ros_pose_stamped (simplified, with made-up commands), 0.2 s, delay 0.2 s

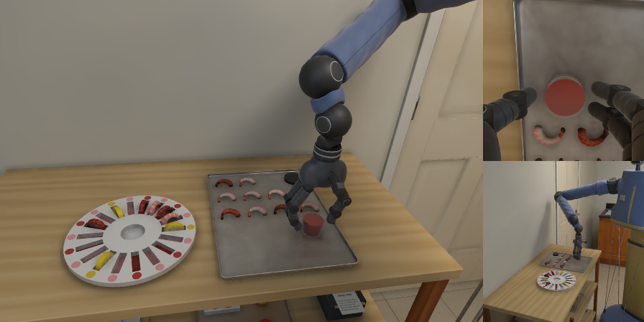R 449 -281 45, 0 1 -100, 81 58 1, 70, tips 0 -47 177, 15 46 178, -15 45 178. Base. Camera 343 381 567, 37 -79 -49, -89 -45 3
pose: {position: {x: 0.4487, y: -0.2807, z: 0.0454}, orientation: {x: 0.458, y: 0.889, z: 0.004, w: 0.000}}
gripper: {position: 0.0697}
thumb: {thumb_x: 0.0000, thumb_y: -0.0467, thumb_z: 0.1767}
index: {index_x: 0.0152, index_y: 0.0458, index_z: 0.1783}
middle: {middle_x: -0.0152, middle_y: 0.0452, middle_z: 0.1781}
base: {forward: 0.0000, left: 0.0000, turn_left: 0.000}

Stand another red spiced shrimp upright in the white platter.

pose: {position: {x: 0.4483, y: -0.2799, z: 0.0554}, orientation: {x: 0.458, y: 0.889, z: 0.004, w: 0.000}}
gripper: {position: 0.0724}
thumb: {thumb_x: 0.0000, thumb_y: -0.0477, thumb_z: 0.1767}
index: {index_x: 0.0152, index_y: 0.0470, index_z: 0.1783}
middle: {middle_x: -0.0152, middle_y: 0.0461, middle_z: 0.1781}
